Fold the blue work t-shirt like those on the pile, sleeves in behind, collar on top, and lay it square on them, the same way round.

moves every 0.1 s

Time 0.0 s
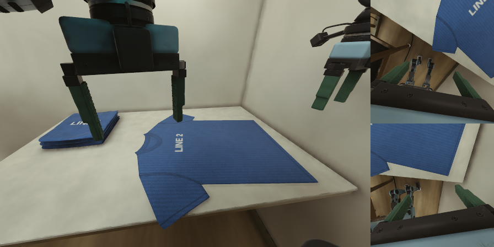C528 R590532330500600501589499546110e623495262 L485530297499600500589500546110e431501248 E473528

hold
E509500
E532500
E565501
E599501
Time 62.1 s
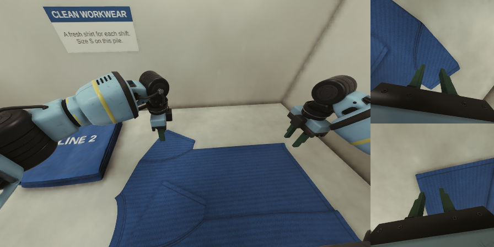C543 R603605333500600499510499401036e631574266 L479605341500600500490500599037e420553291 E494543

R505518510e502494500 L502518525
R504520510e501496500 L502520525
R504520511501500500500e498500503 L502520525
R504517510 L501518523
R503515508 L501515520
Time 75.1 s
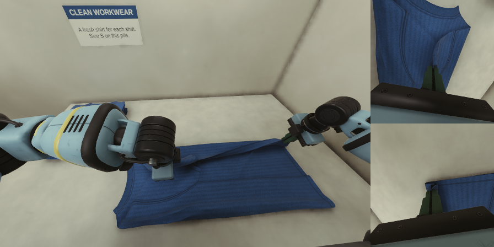C543 R607615341497595530509530405003e638571255 L486605305497595530491469595003e410552288 E494543

R500505496507500500500 L501514488506500501500
R500505496507500501500 L501515488506500501500
R501505496507500501500 L501515489507500501500
R501505497507500501500 L501515490507500501500
R501505497507500501500 L501514490506500501500
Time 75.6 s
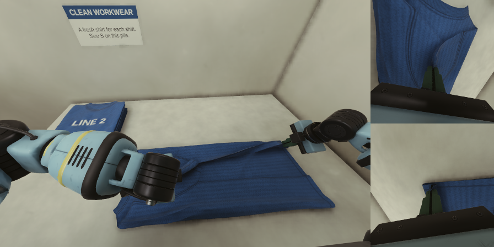C543 R607618339496591542508542410003e642566247 L487613299496591542491458590003e412557288 E494543

R501504497507500501500 L501514490507500501500
R501504497507500500500 L501513491507500501500
R500504497506500500500 L500511492506500501500
R500503497504500501500 L500509494505500500500
R500502498503500501500 L501507495503500500500
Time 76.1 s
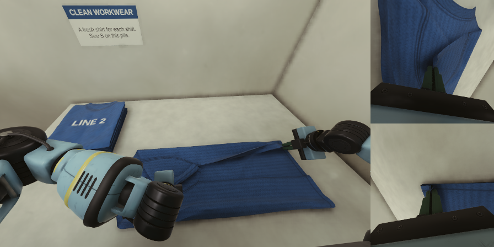C543 R607620337495586551508551414003e645561242 L487619295495586551492448585003e415562288 E494543

L500504497
hold
hold
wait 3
L500500501501500500500
R500500500500500500519 L500500500501500500519
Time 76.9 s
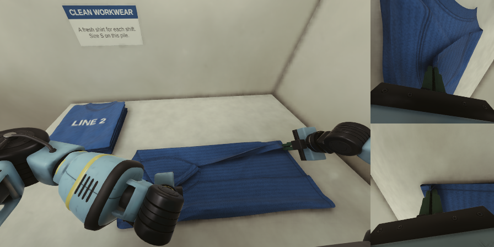C543 R607620337495585552508552415003e645560241 L487620295495585552492448585003e416563288 E494543

hold
hold
hold
hold
hold
hold
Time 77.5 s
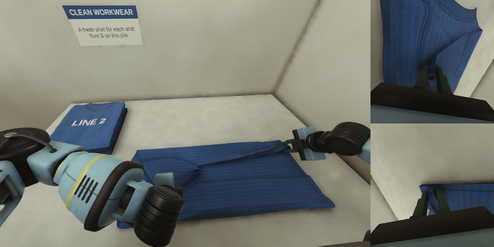C543 R607620337495585552508552415022e645560241 L487620294495585552492447585022e416563288 E494543

hold
hold
hold
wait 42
R500501495498500499500 L501500496498500500500
R501501491496500499500 L501500491495500500500
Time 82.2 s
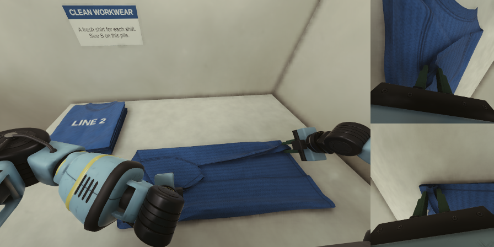C543 R607620336495586550508550414022e645559241 L487620293495586550492449586022e416563288 E494543

R502500486493500499500 L501500486493500499500
R501500483491500500500 L501500483491500499500
R501499481489500499500 L502499481489500499500e499500500
R501498480488500499500 L502498480488500499500e499499500
R500495481489500499500 L501495482489500499500
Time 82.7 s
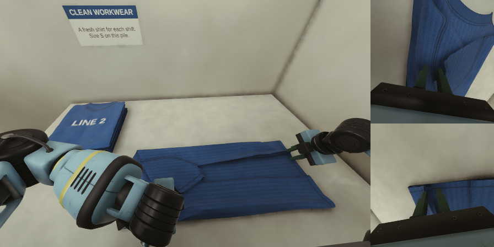C543 R608619326497594534509534406022e646557240 L488619284497594534491466594022e416563288 E494543

R498492484491500499500 L499492485490500499500
R496488488492500499500 L498488490492500499500
R495484491493500500500 L497486494494500499500
R494482493494499500500 L496484497495501499500
R492482494495498499500 L494483500495501500500
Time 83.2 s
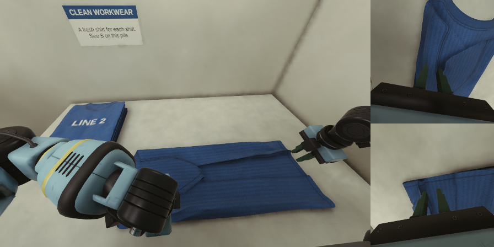C543 R606613321498597522509522403022e645557242 L487613280498597523491477597022e413561288 E494543

R490483494496496499500 L493483504496504501500
R489484494497493499500 L491484508497507501500
R489485494498492498500 L490485510497508501500
R488485494498492498500 L490485511497508501500
R487485494498491499500 L490485511498509501500
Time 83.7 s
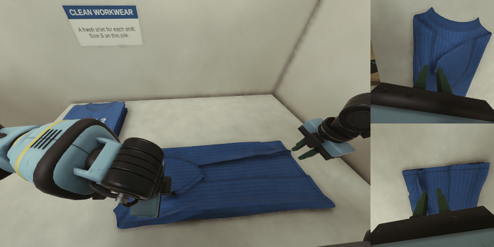C543 R600603318498599517523517404022e644560245 L482603284499599516504484599022e406555286 E494543

R487485495498491499500 L490485511498509501500
R487485495498492498500 L490485511498508501500
R488485494497492498500 L489485512498508501500
R488486494497491499500 L489486511497508501500
R488487495498491499500 L490486510497508501500
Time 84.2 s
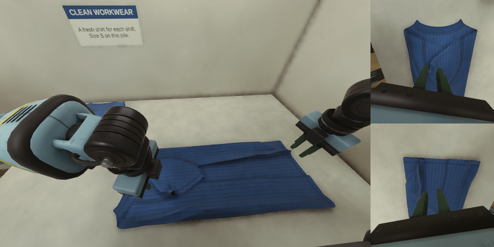C543 R593595315498599512538512409022e642563251 L476595290499599512520488597022e400550283 E494543

R490488495498492498500e496500511 L491487509498508501500
R491489495498494499500e497497509 L492489508499507501500
R492491496499495499500e498496507 L494491507499505501500
R494493497e498497505 L496493505499503500500
R497496499499498500500e499499503 L497496503
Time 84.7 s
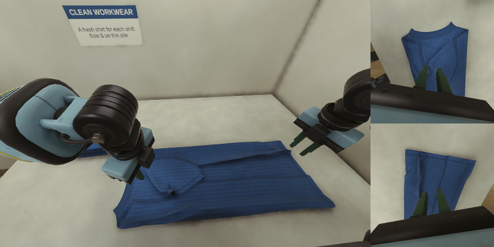C543 R589590313499599510547510412022e640563255 L473590294500600510530491595022e397547281 E494543

hold
R500501500500500500500
hold
hold
R501501502500498500540 L501502501500503501491
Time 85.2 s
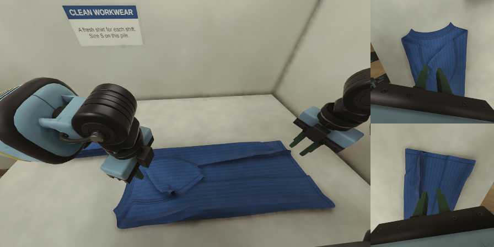C543 R589590313499599510548509413022e640563256 L472590294500599510530491595022e396547281 E494543

R501504505499494500540 L503504502500506501500
R501507508499490500540 L504507504499509500500
R502508510499488499500 L505509505499512500500
R503510511499485499500 L506510505499515501500
R503511513499483499500 L508511505498517501500
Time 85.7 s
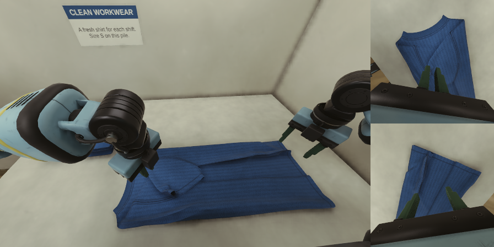C543 R590594317498600508566507425066e639565258 L475594296500600508550493586013e398550282 E494543

R503512513499482499500 L508512506498518500500
R503512514499482499500 L507512507499518500500e504503502
R503512514499482499500 L507512506499518501500
R503512514499483499500 L508512506499518501500
R504512514499483499500 L508513506498518501500
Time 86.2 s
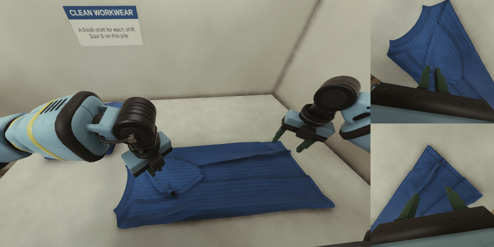C543 R592601325498600505587504450066e635568262 L479601300501600505576496565013e402552284 E494543

R503512513499482499500 L507512506499518500500
R503512513499482499500 L507512506499518500500
R503512513499482499500 L507512506498518501500
R504511514499482499500 L507512506498518501500
R504511514499482499500 L508512506499518500500
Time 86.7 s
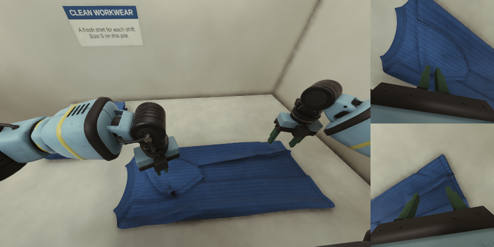C543 R594607332499600502598502482066e632571266 L483608303501600502593499536013e406556286 E494543

R503512514499482499500 L507512506499517500500
R503513513499483499500 L507512506499517501500
R503515512499485500500 L507514504499515501500
R503518509500488500500 L505517501499511500500
R501522505 L503520497499507500500
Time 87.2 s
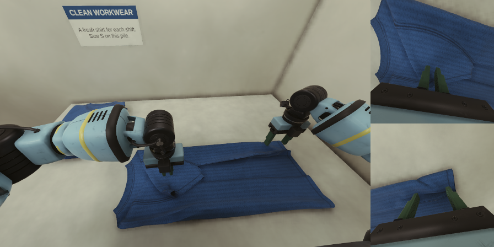C543 R595616338499600500600501509066e628574270 L486616305500600500599500510013e410559287 E494543

R500523501500498499500 L501521496
R500520500 L500518496
R500513500 L500512497
R500507500 L500506498
hold
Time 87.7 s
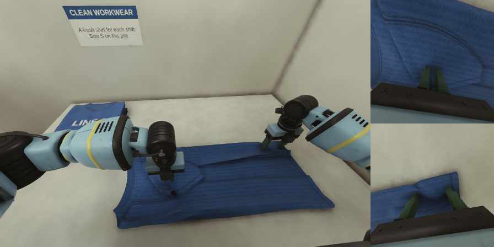C543 R595624338500600500600500510066e627577269 L487622303500600500600500509013e411564287 E494543

L500500500
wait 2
R500500498 L500500498
R500500495 L501500495
R501500492 L501500491
R501500489 L501500488
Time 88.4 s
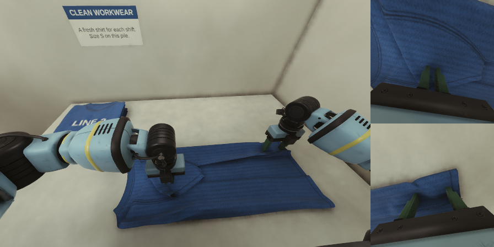C543 R595624336500600500600500510066e629577268 L487622300500600500600500509013e411564286 E494543

R502500487 L501500486
R502500485 L501500485
R501500485 L502501484
R501501484 L502501483
R502501485 L502500483500500500500
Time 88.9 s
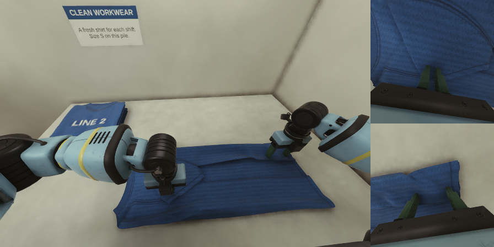C543 R596624329500600500600500510066e633575262 L488623293500600500600500509013e410565286 E494543

R502501485 L502500484
R501500484 L502500484
R501500484e510489488 L502500483
R501500485 L501500484
R501498486 L501498486
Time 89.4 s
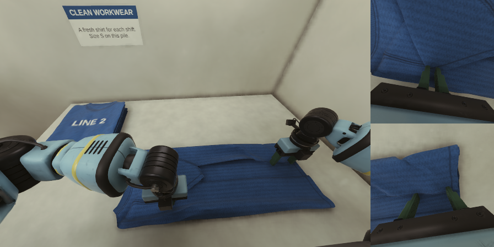C543 R597624321500600500600500510066e638570256 L488622284500600500600500509013e411566286 E494543

R499493489 L501493491
R498488492 L501489496e501491503
R497485494 L500487498
R496485495 L500487499
R496485495 L500486499
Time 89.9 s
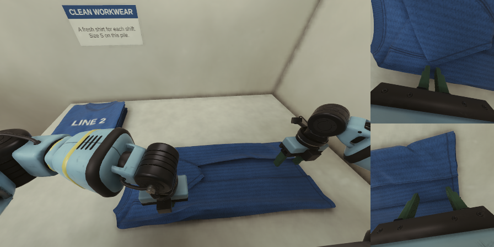C543 R595616316500600500600500510066e640567253 L489616281500600500600500509013e411562287 E494543

R497486494 L500487499
R497486495 L500488499
R497488495 L500490499
R498492496 L500492499
R499495498 L500494499
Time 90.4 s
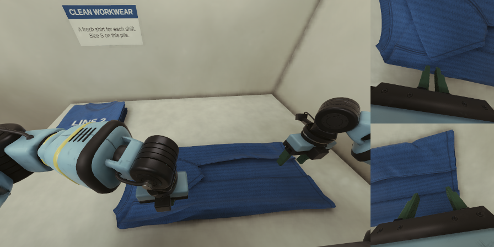C543 R594610313500600500600500510066e641565253 L489610281500600500600500509013e411559287 E494543

R499497499
hold
L500500501
hold
hold
hold
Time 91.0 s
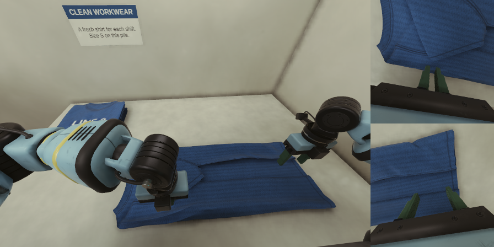C543 R594610313500600500600500510066e641565253 L489610281500600500600500509013e411559287 E494543

R494498500500499500475 L497498507500498500529
R487496500500497500500 L493496515500497500500
R481494500500495500500 L489494522500495500500
R478493500500493500500 L486494526500493500500
R474492499500491500500 L484492530500491500500
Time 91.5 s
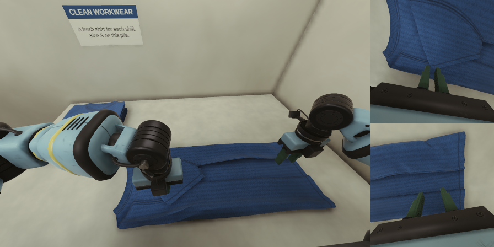C543 R586607313500600500599500516041e638568258 L484608289500600500599500517013e407557286 E494543

R471491499500490500500e488504520 L483491534500490500500
R469491500500490500500e488497522 L482490537500490500500
R468490500500490500500e487493524 L482490538501490500500
R466491500500490500500e486492525 L482491538501490500500
R466491501500490500500e484490526 L483492537500490500500
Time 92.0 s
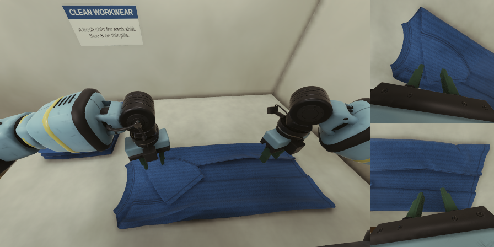C543 R570603313500600500594500534041e631567270 L475603309500600500594500535042e402554284 E494543

R465492502500490500500e481490527 L486492537500490500500
R463494503500491500500e480489527 L490494536500491500500
R461497504500491501500e475491528 L495496534501491500500
R459498506500491501500e472491528 L498498533501491500500
R457499507500491500500e469492528 L500499532501491500500
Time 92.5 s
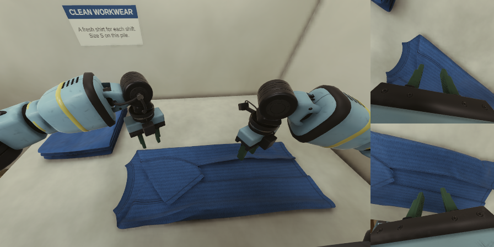C543 R549600315500600500586500550041e618562285 L471600328500600500586500551042e405551286 E494543

R457499507500492500500e467489527 L500500532500492500500
R457500507500492500500e465491525 L501501532500492500500
R457500508500491500500e464496522 L502500532501491500500
R458500507500491501500e462500519 L502500531501491500500
R459500507500492501500e463500516 L501500530501492500500
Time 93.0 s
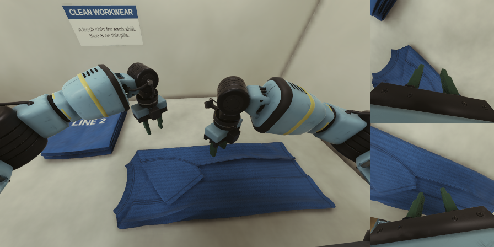C543 R526600318500600500577500563041e599558298 L471600345500600499577500564042e417550290 E494543

R463500506500492500500 L501500527500493500500
R468500505501493500500 L501500524501493500500
R474500504501495501500 L501501519501495500500
R480500503500497501500 L501500515501497501500
R489500502 L501500508500498501500
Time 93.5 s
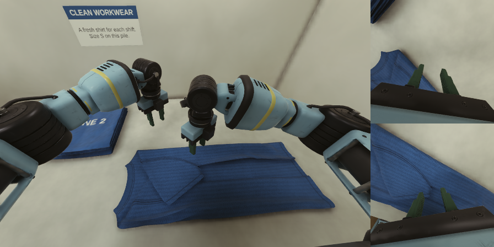C543 R510600321500600500570500572041e584559303 L472600357500600500570500572042e429549292 E494543

R496500501 L501500503500499500500
hold
hold
hold
B500499494
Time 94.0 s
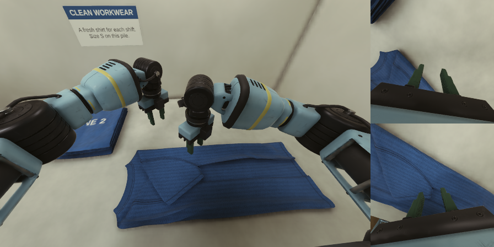C543 R509600321500600500570500572041e583559303 L472600358500600500569500572042e430549293 E494543

B500497483
B501495470
B501493458
B500491447
B500489439
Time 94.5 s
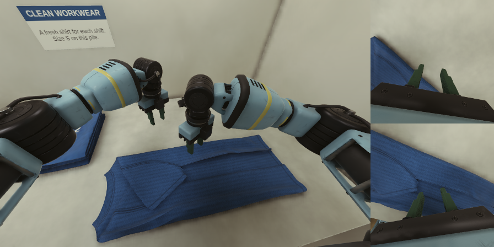C543 R509600321500600500570500572041e580559305 L472601358500600500569500572042e427549291 E494543

B500488431
B500488427
B500488424
B501487422
B501487423
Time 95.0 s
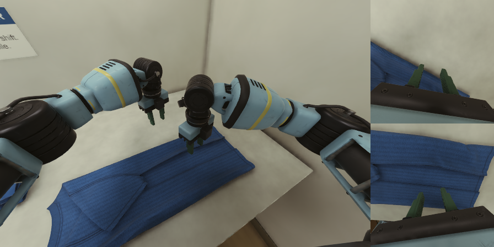C543 R509600321500600500570500572041e579559305 L472600358500600500569500572042e427549290 E494543

B500487426
B500488432
B500490438
B500492448
B500493459
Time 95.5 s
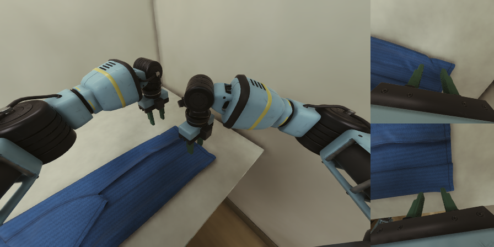C543 R509600321500600500570500572041e581559304 L472600358500600500569500572042e428549291 E494543

B501495469
B501497482
hold
hold
hold
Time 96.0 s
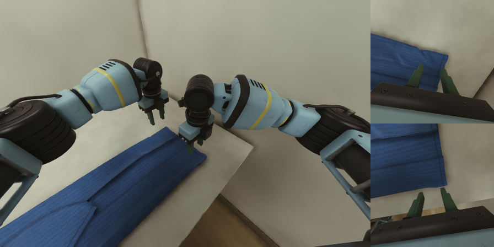C543 R509600321500600500570500572041e583559303 L472600358500600500569500572042e430549293 E494543

hold
hold
R501503501 L501503501
R501507502 L501507502
R502511503 L502511503
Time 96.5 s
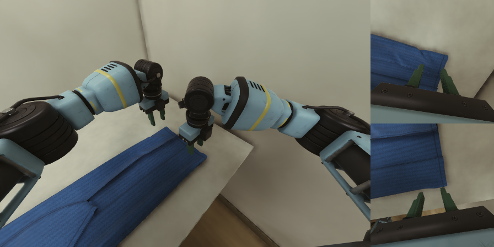C543 R509602322500600500570500572041e583559303 L472602358500600500569500572042e430550293 E494543

R502514504 L502514504
R503518504 L503518504
R503520505 L503520505
R503521505 L504521505500501500500
R504520505 L504520505
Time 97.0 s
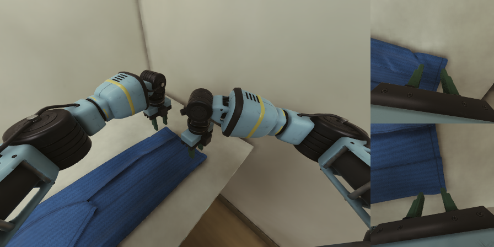C543 R511612324500600500570500572041e584564302 L474612361500600500570500572042e436554293 E494543

R504519505 L504518505
R503516505 L503516504
R502512503 L502512503
R501508502 L501509503
hold
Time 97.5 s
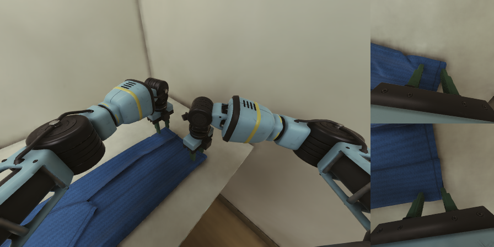C543 R512619326500600500570500572041e585568301 L475619362500600500570500572042e443558292 E494543

hold
L500500500
hold
R500501500
R500504500 L500504500
R500508500 L500507500
R500509500 L500509500
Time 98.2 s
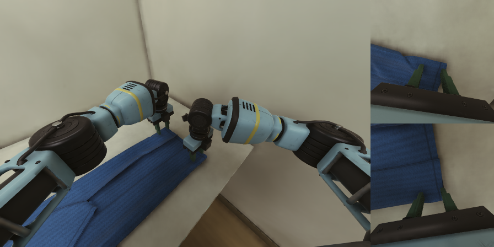C543 R512621326500600500570500572041e585569301 L475621362500600500570500572042e443559292 E494543

R500509500 L500508500
R500509500 L500509500
R500509500 L500508500
R500506500 L500506500
hold
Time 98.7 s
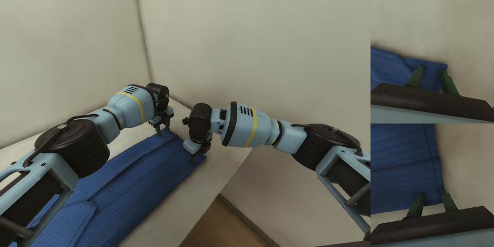C543 R512624326500600500570500572041e585571300 L475624363500600500570500572042e445560292 E494543

hold
R499503499500500500497 L500504499500500500497
R499503499500500500496 L499504498
R499503499 L498504498499500500497
R499503499499500500497
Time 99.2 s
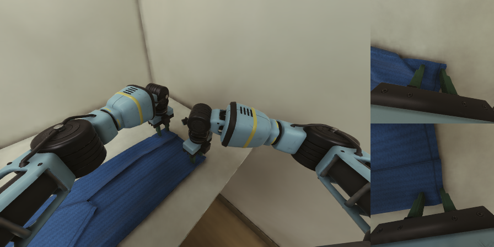C543 R512624326500600501570500572037e585571300 L475624362500600501570499571037e443560292 E494543

R499503498 L498504499499500500497
R499503498500500500497 L498504498
R498503498 L498503498499500500497
R499503498499500500497 L498503498
R499503498 L498503498499500501497
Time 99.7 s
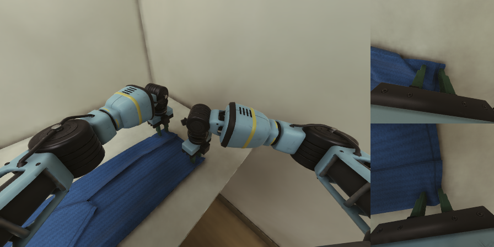C543 R511624325500600500570500572029e584571300 L475624362500600500570499571032e441560292 E494543

R499503499500500500497 L497503498
R499503498e500498501 L497503498500500500497
R499503498499500500497
L498503498499499500497
R499503499500500500497 L498503498
